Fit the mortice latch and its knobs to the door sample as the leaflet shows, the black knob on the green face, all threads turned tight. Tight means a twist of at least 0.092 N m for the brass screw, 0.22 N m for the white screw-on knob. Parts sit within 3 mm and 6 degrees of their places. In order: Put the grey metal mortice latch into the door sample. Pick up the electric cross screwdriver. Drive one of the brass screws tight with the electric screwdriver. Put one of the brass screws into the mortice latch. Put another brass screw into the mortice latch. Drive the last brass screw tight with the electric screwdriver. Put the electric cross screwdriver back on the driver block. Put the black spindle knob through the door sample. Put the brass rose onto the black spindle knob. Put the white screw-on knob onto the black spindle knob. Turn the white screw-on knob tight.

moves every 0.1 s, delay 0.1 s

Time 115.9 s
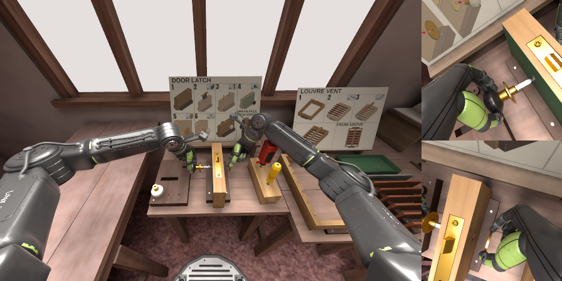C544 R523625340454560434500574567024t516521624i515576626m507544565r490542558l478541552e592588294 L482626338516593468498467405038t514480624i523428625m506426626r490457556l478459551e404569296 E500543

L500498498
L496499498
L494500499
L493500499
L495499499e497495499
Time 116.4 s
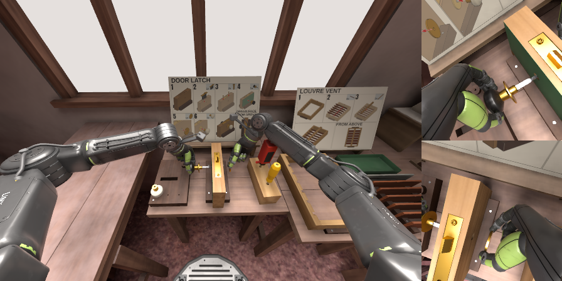C544 R523625340454560434500574567024t516521624i515576626m507544565r490542558l478541552e591588294 L481626338516593468498468405038t515480624i524428625m507426626r490457556l478459551e402569295 E500543

Le500495501
L499498499
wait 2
L500499499
L500499499499500500500
L502501500495500500500
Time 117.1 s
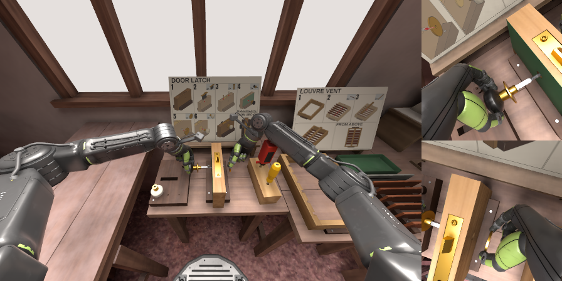C544 R523625340454560434500574567024t516521624i515576626m507544565r490542558l478541552e591588294 L479626338516593468498468405038t515480624i524428625m507426626r490457556l478459551e401568295 E500543

L504502501492500500500
L506501500493500500500
L506500500496500500500
L506499499498500500500
L504499499
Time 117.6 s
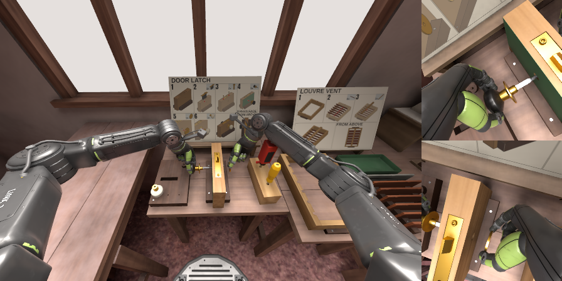C544 R523625340454560434500574567024t516521624i515576626m507544565r490542558l478541552e591588294 L481627338516589458498458409038t515480624i524428625m507426626r490457556l478459551e405569297 E500543

L504498499
hold
hold
L500497499
L496496498
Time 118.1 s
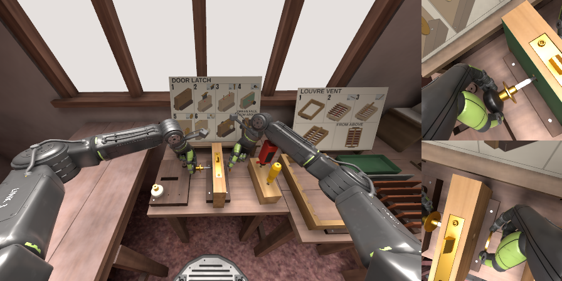C544 R523625340454560434500574567024t516521624i515576626m507544565r490542558l478541552e592588294 L482627338516589457498457410038t514480624i523428625m506426626r490457556l478459551e406569298 E500543

L493497498
L492497499
L495498499
hold
hold
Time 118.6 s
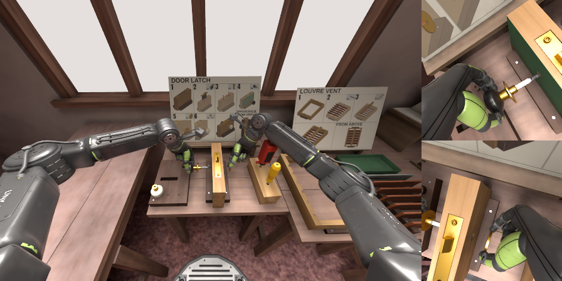C544 R523625340454560434500574567024t516521624i515576626m507544565r490542558l478541552e592588294 L479627338516589457498457410038t515480624i524428625m507426626r490457556l478459551e404568297 E500543

hold
L502497498505501501500
L504496498510501501500
L505496498508500500500
L506498498504500500500
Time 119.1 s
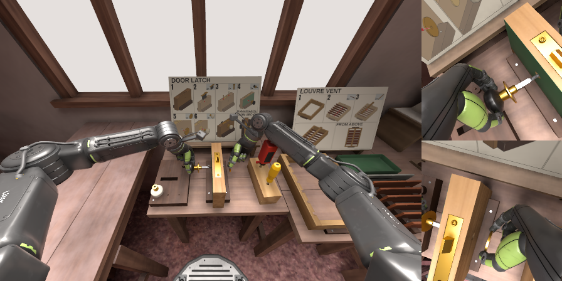C544 R523625340454560434500574567024t516521624i515576626m507544565r490542558l478541552e591588294 L480626338515593465497465406038t515480624i524428625m507426626r490457556l478459551e403568296 E500543

L506499499
L505499499
L504499499
L502498499
hold
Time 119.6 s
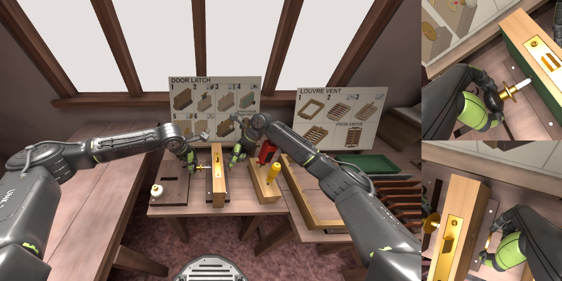C544 R523625340454559434500574567024t516521624i515576626m507544565r490542558l478541552e591588294 L483626338515593467497467406038t515480624i524428625m507426626r490457556l478459551e404569297 E500543

hold
hold
L505499499
L511499499t501474493i499511497m499514495
L512499500
L510499500
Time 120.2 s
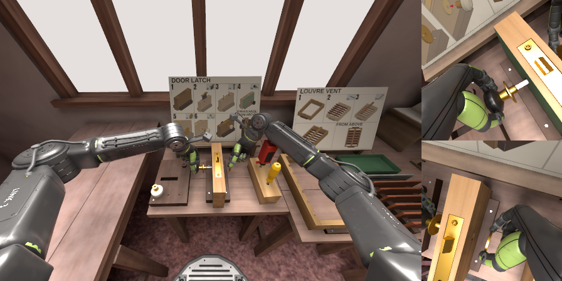C544 R523625340454560434500574567024t516521624i515576626m507544565r490542558l478541552e591588294 L486626338515593467497467406038t515480624i524428625m506426625r490457556l478459551e406569298 E500543

L507499499
L505498499
L503498499
L502498499
hold
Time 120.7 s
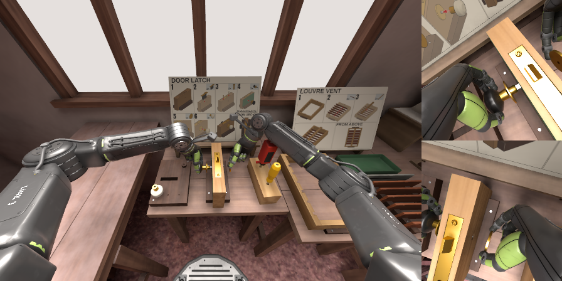C544 R523625340454560434500574567024t516521624i515576626m507544565r490542558l478541552e591588294 L489626338515593467497467406038t515480624i524428625m506426625r490457556l478459551e409569300 E500543

hold
hold
L504499499
L508499499
L508499499
L506499499
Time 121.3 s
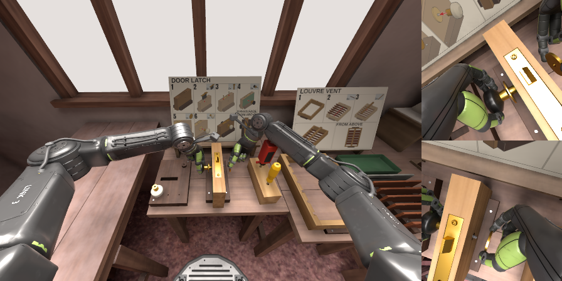C544 R523625340454560434500574567024t516521624i515576626m507544565r490542558l478541552e591588294 L492626338515593467497467406038t515480624i524428625m505426625r490457556l478459551e411570301 E500543

hold
L501498499
hold
hold
hold
Re502494502
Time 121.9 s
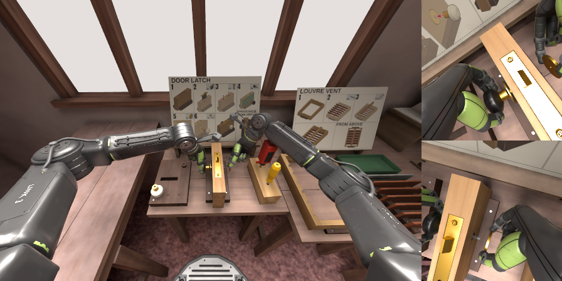C544 R523625340454560434500574567024t516521624i515576626m507544565r490542558l478541552e591588294 L493626338515593467497467406038t515480624i524428625m505426625r490457556l478459551e412570301 E500543

Re506485504
Re507481505
Re507480504
R500499499e506480504
Re504480505
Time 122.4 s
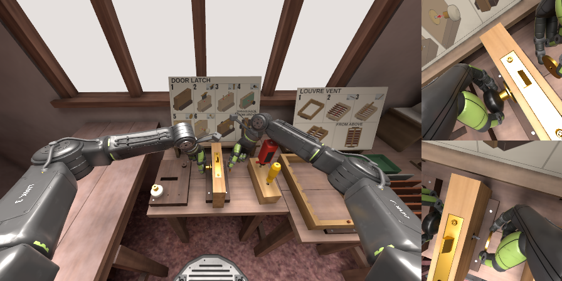C544 R523625340454560434500574567024t516521624i515576626m507544565r490542558l478541552e595581295 L493626338515593467497467406038t515480624i524428625m505426625r490457556l478459551e412570301 E500543

Re503479505
hold
Re500495501
hold
hold
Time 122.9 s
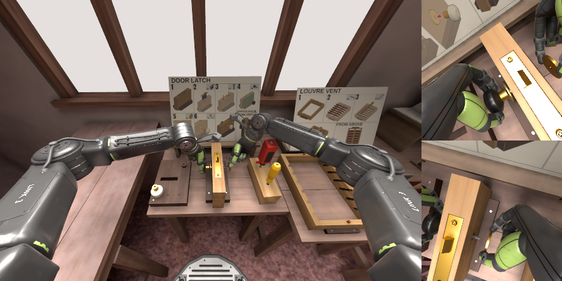C544 R523625341454560434500574567024t516521624i515576626m507544565r490542558l478541552e596572297 L493626338515593467497467406038t515480624i524428625m505426625r490457556l478459551e412570301 E500543

L500499499
R498500498 L503499499
R496500498 L506499499
R495500498
R495500499 L501498499t500474493i498510498m501513496
hold
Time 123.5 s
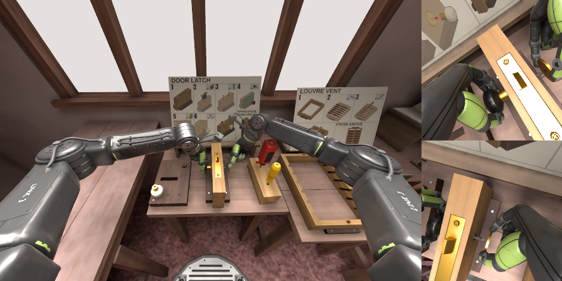C544 R522625340454560434500574567024t516521624i515576626m507544565r490542558l478541552e596573297 L494626338515593467497467406038t514480624i524428625m505426625r490457556l478459551e414570302 E500543

hold
R500499499
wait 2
R499499498
hold
R498499498
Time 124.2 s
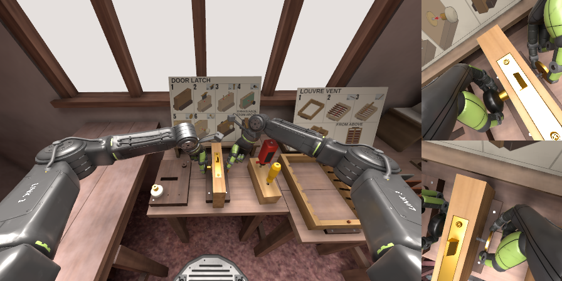C544 R521626340454560434500574567024t516521624i515576626m507544565r490542558l478541552e595573298 L494626338515593467497467406038t514480624i524428625m506426625r490457556l478459551e414570302 E500543

R497498498
R497498499
R497499499
R498499499
hold
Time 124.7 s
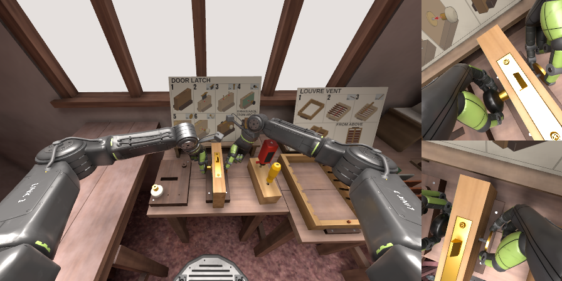C544 R520626340454560434500574567024t516521624i515576626m507544565r490542558l478541552e595573298 L494626338515593467497467406038t514480624i524428625m506426625r490457556l478459551e414570302 E500543

hold
R497499499t501511498i501489498 Lt503470491i498513497m500516495
R495499499t502524493i503477494m500500501r500500501l501499501 Lt504462486i498518496m500520493
R495499499t503537486i505464487r500501500 Lt504461485i498518495m500521492
R496499499t503531490i504470491m500501500l501500500 Lt504459485i498520495m500523492
Rt500509498i499490498m500500499r500500499l500501499 L501499499
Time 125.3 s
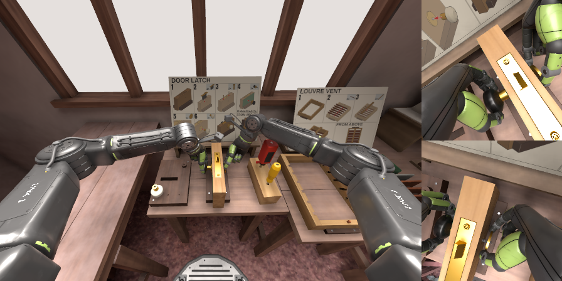C544 R518626340455560434500574567021t516523624i517574625m507544565r490542558l479541553e593573299 L494626338515593467497467406037t514479624i524428625m506426625r490457556l478459551e414570302 E500543

R498499498t501497501i497502500 Lt504460484
R499499498t501495500i498504500
Rt500494500i499506500
Rt500491500i499507500m500499505r500498503l500500502
Rt500491500i500504500m500500506r500499506l500500503
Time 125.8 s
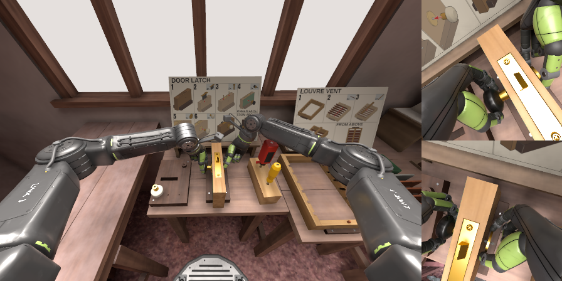C544 R517625340455560434500574567027t516519624i515578625m507544564r490542557l478542552e593573299 L494626338515593467498467406037t514479624i525429625m507426625r490457556l478459551e414570302 E500543

Rt500495500i500501500m500500506l500499504
R501498500t500499500m500500505r500500504 Lt504469490i497515496m499518494
R505493505i500499500m500500504l501497504 Lt501489498i499505499m500506499
R508487510t500499500i500502500r500500502l501498503 L501497499t500501500i500499500m500499500
R508479511r499500502 L499490502t500503500i500497500m501497500
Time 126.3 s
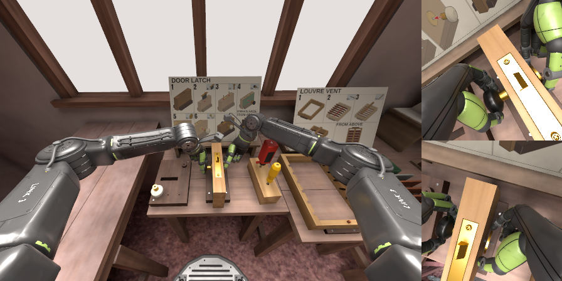C544 R518624341454560434500574567036t515512624i515582625m507543573r491540564l479540557e593573299 L494626338515593467498467406038t514480624i524428625m507426626r490457556l478459551e414570302 E500543

R505470509l500500502 L497481505501501499500t500500499i500499500m500499500e497488501
R501460504e498480505 L490475504502503500500t500499500m500501500
R497453500501500501500r500500501e501477503 L483474499503506501500t501494500i499503500m499503499r500503510l501502508
R497455497506500503500 L476480492505511500500t502486498i499507499m499507498r500502508l501502507
R498462496510500505500 L472489485506514500500t501497500i499503500m499503499r500502509l500502507
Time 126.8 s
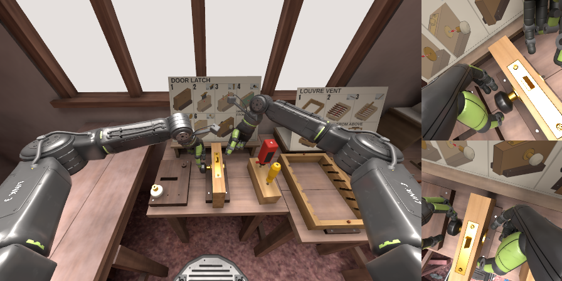C544 R520606345454560435499574568038t515510624i515584625m507544574r490540566l479539560e593564301 L490616340513594469493470405039t514480624i524427625m507424626r490458557l478459552e409564301 E500543

R499471495513501506500 L470493482507515501500t500502500i500498500m500501500r500500502l500501502
R500479494515501507500 L470495481508516501500r500500502l500500502
R501483494515500508500 L471495481507516500500t500504501r500500501
R501485494515500508500 L471495481507515501500
R501486494516500507500 L470495481507515501500
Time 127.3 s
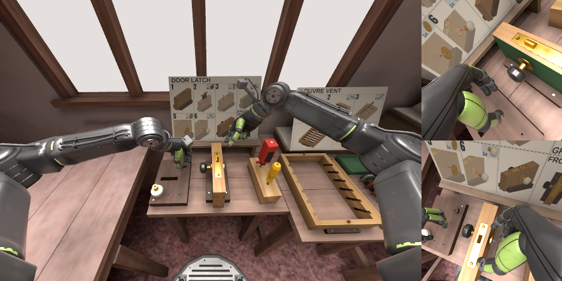C544 R519592344446569451493554584038t515510624i515584625m507544574r490540566l479539560e603560295 L474613332505598480465483408035t515478624i524428625m506428625r490460566l479461560e391562288 E500543

R501486494516500507500 L470495481507516501500
R500485494516500508500 L470494481507516501500
R500486494515500508500e516501484 L470495481507515501500
R501488494514500507500 L470497482507515500500
R501489495513501506500 L472502483506515500500
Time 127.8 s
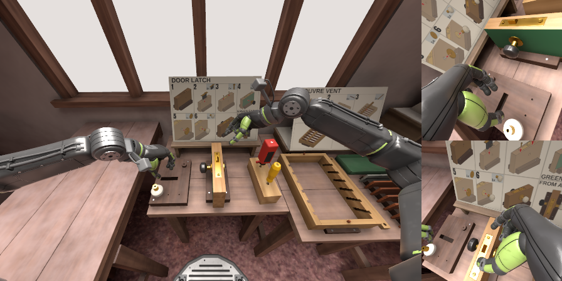C544 R519585342436572473487525596038t515510624i515584625m507544574r490540566l479539560e614562286 L457610322500600493440494420036t515479624i524427625m506428625r490460566l479461560e376560267 E500543

R501493497507500504500 L480513487504511501500
L490523493502506501500
R501500501500500500500 L496523498
R500500500 L499517500
L501508499
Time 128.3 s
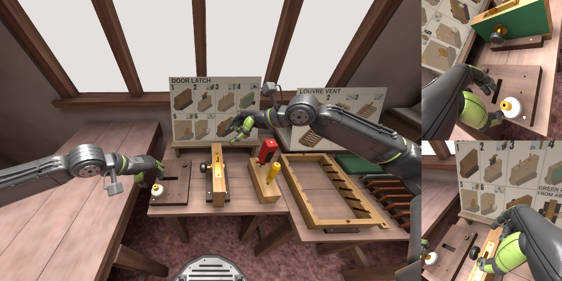C544 R519582342432571482486512598038t515510624i515584625m507544574r490540566l479539560e617563283 L448619318499600500427499431036t515479624i524427625m506428625r490460566l479461560e371561255 E500543

L501502498
hold
hold
hold
hold
hold
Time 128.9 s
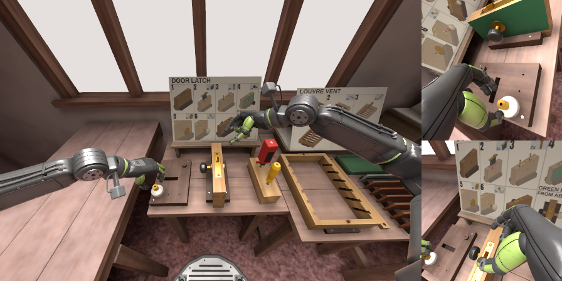C544 R519582342432571482486512598038t515510624i515584625m507544574r490540566l479539560e617563282 L448621317499600500428499431036t515479624i524427625m506428625r490460566l479461560e371561255 E500543

Rt500499500i500501500m500500501
Rt500494501i502507501m499501512
Rt500487501i505514501m498514535
Rt500481499i506519499m499537547
Rt500483498i506512499m500557538
Ri505508498m501545518
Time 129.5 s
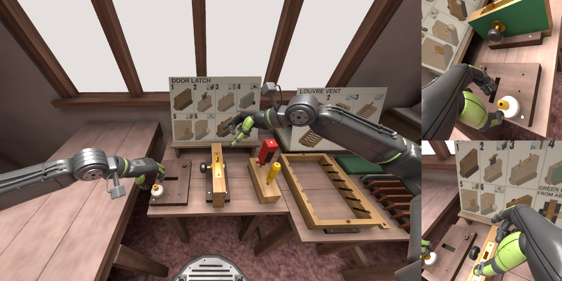C544 R519582342432571482486512598073t515495625i520601626m505565617r490540566l479539560e617563282 L448621317499600500428499431036t515479624i524427625m506428625r490460566l479461560e371561255 E500543

Ri503503499m501527502
Rm501512499
hold
L500502499
L500507499501500499500
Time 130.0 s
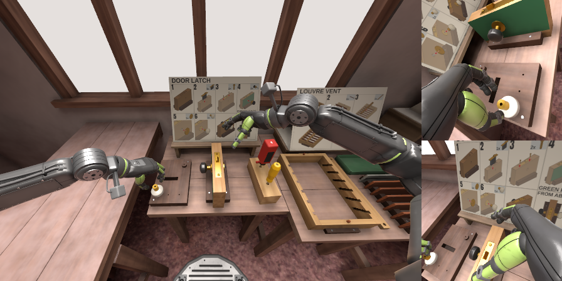C544 R519582342432571482486512598096t515488623i524606624m506605625r490540566l479539560e617563282 L448621317499600500428499431036t515479624i524427625m506428625r490460566l479461560e371561255 E500543

Rm500501500 L501511499
L501513499
L501512499
L500511500
L500507499
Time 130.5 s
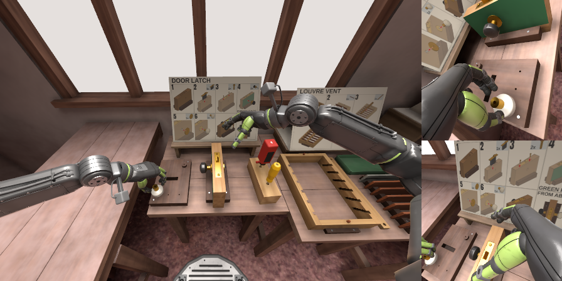C544 R519582342432571482486512598096t515487623i524606624m506606625r490540566l479539560e617563282 L448627318500600501428500431036t515479624i524427625m506428625r490460566l479461560e371563255 E500543

hold
L501500499
Lt500494500i500505500m500504500
hold
Lt500494500i500505500m500504500
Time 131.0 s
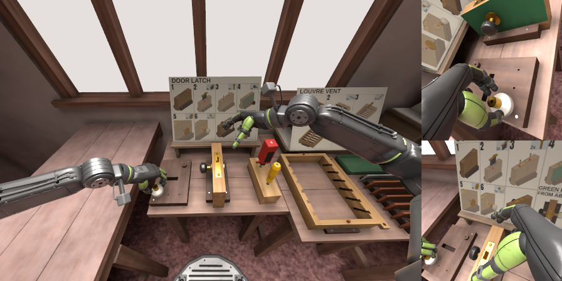C544 R519582342432571482486512598096t515487623i524606624m506606625r490540566l479539560e617563282 L448630318500600501428500431032t515476625i524430625m506429625r490460566l479461560e371564255 E500543

Lt500495500i500505500m500504500
Lt500496500i500505500m500504500
Lt500495500i500505500m500504500
Lt500495500i500505500m500504500
Lt500498500i500505500m500504500
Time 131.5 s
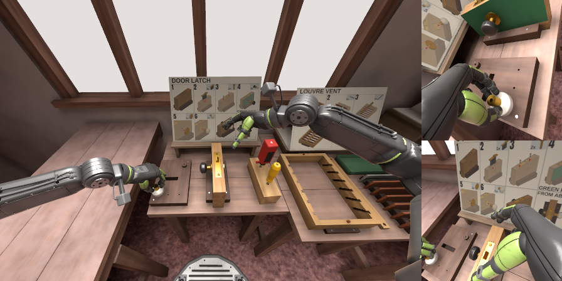C544 R519582342432571482486512598096t515487623i524606624m506606625r490540566l479539560e617563282 L448630318500600501428500431018t515470625i524437625m506435625r490460566l479461560e371564255 E500543

Lt500501500i500505500m500504500
Li499500500m500504501
Lm500504500
Lm500505500
Lt500494499i500503499m500501499
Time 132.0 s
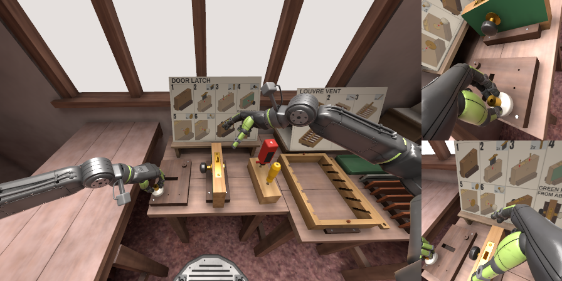C544 R519582342432571482486512598096t515487623i524606624m506606625r490540566l479539560e617563282 L448630318500600501428501431016t515471625i523440626m506440626r490460566l479461560e371564255 E500543

Lt501489497i500506498m500503498r500500498l500500498
Lt501484495i499508498m500504497r500500497l501500497
Lt501486496i499506498m500506497
Lt501488496r500500497l501499497
Li499507498r500500497
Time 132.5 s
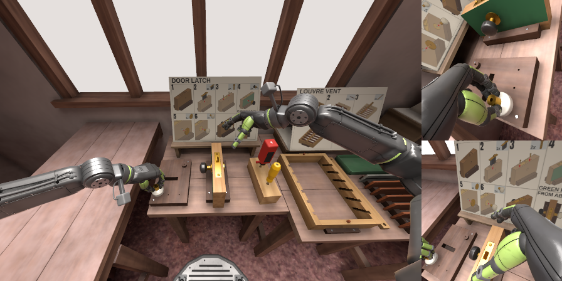C544 R519582342432571482486512598096t515487623i524606624m506606625r490540566l479539560e617563282 L448630318500600501428500431012t515468624i524441625m507441625r490460563l479461557e371564255 E500543

Lm499506498l501500498
Lt501488497r500500497l500500498
hold
Lr500499497l500500498
hold
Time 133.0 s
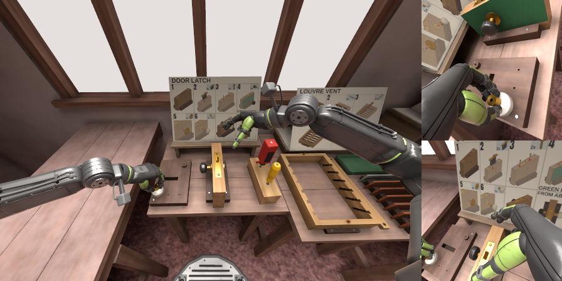C544 R519582342432571482486512598096t515487623i524606624m506606625r490540566l479539560e617563282 L448630318500600501428500431012t515468624i524441625m506441625r490460559l479460554e371564255 E500543

R500498499t500515501i500486501m500489500 L500495499m500505498r500499498l500499498
R498497499t500517501i500485501m500488500 L500486499
R497495499t500515501i500487500m500488500 L501475499
R497495499t500511500i500490500m500488500 L501465499r499499499l500499499e498487498
R497495498i500495500m500489500 L502457500t501486495i498508497m500506497
